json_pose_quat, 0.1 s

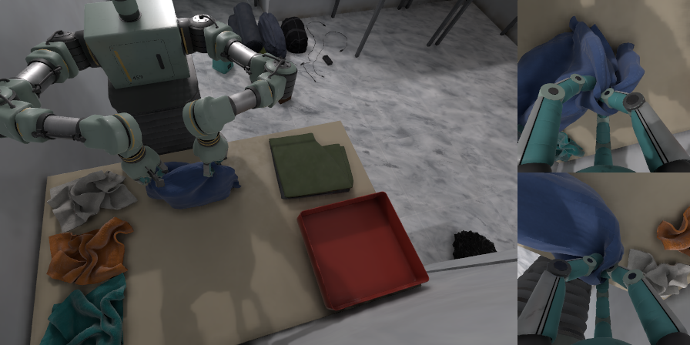R 504 -33 193, -2 -1 -100, 0 -100 1, 13, tips 0 -9 146, -9 4 143, -22 11 143. L 503 152 194, -1 -1 -100, -1 100 -1, 13, tips 0 -5 143, 18 -8 146, -15 -10 142. Base. Camera 886 153 897, -41 16 -90, 27 96 5
{"right": {"position": [0.504, -0.033, 0.193], "rotation": [0.003, 1.000, -0.003, -0.008], "gripper": 0.013, "thumb": [0.000, -0.009, 0.146], "index": [-0.009, 0.004, 0.143], "middle": [-0.022, 0.011, 0.143]}, "left": {"position": [0.503, 0.152, 0.194], "rotation": [0.007, 0.007, -1.000, 0.003], "gripper": 0.013, "thumb": [0.000, -0.005, 0.143], "index": [0.018, -0.008, 0.146], "middle": [-0.015, -0.010, 0.142]}, "base": [0.000, 0.000, 0.000]}

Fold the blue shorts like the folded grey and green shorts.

{"right": {"position": [0.522, -0.034, 0.176], "rotation": [0.003, 1.000, -0.003, -0.015], "gripper": 0.018, "thumb": [0.000, 0.015, 0.130], "index": [-0.030, -0.017, 0.117], "middle": [0.000, 0.000, 0.132]}, "left": {"position": [0.521, 0.153, 0.176], "rotation": [0.014, 0.007, -1.000, 0.003], "gripper": 0.016, "thumb": [0.000, -0.024, 0.128], "index": [-0.016, 0.009, 0.122], "middle": [0.005, 0.003, 0.129]}}
